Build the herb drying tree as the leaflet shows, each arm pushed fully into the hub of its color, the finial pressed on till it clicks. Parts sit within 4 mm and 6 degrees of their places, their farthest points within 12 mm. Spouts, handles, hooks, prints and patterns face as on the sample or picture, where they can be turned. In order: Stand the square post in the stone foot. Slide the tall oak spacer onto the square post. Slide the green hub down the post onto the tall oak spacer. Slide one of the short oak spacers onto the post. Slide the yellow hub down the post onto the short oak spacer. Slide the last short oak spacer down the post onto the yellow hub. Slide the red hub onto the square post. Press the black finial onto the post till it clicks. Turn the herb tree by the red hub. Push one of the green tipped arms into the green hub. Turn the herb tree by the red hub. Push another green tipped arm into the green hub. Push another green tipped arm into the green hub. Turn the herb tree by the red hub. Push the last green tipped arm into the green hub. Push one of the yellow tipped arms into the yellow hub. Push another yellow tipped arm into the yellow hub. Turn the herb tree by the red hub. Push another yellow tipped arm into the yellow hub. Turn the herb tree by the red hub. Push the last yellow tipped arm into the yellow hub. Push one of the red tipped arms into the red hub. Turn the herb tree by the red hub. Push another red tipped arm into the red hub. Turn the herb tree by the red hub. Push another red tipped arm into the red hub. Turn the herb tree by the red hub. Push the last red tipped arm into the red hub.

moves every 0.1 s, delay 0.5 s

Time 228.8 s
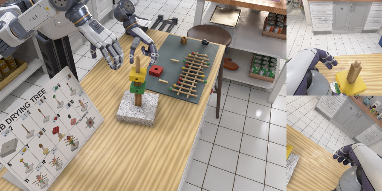C545 R471627419499600501591501458080t515499624i521595625m504594625r488595622l472594607e381622440 L502659461485579440403500524055t515490625i524419625m506419625r490460566l479461560e509608575

L535523544499510500500t500499500
L535523544499509501500t500494499i500504499m500504499r499500499l500500499
L536522544499509501500t500500499i500501500m500501500r499500500l500501500
L535522544499509501500t500499500i500499500m500499500
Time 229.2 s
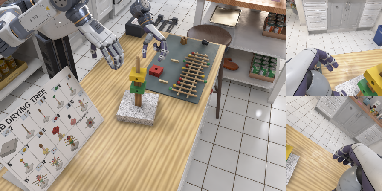C545 R472627419499600501591501458080t515499624i521595625m504594625r488595622l472594607e381622440 L516667478477577441406499535049t515487625i524423625m506422625r490460566l479461559e516615596

L535522544499510500500e495517536
L534521545499510500500m500499500e495524533
L532520546499510500500
L529518548500510500500
